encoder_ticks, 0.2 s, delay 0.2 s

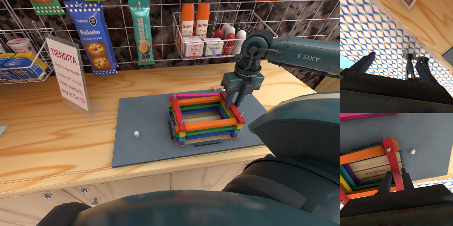R joints 73 102 -74 122 -88 87 45, 299 -451 120, 1 -1 -100, -41 -91 0, 28. L joints -18 128 27 86 125 -96 13, 420 419 337, 0 0 -100, 0 -100 0, 110. Torso joints 399. Base. Head -34 46. Camera 97 -45 475, 58 -39 -71, -56 -83 0
2876,3206,1209,3435,1047,3041,2558,28,1845,3499,2353,3030,3473,956,2195,110,399,0,0,2048,1664,2567

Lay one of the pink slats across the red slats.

2894,3196,1251,3425,1073,3096,2542,34,1845,3499,2353,3029,3473,956,2195,110,399,0,0,2048,1664,2567
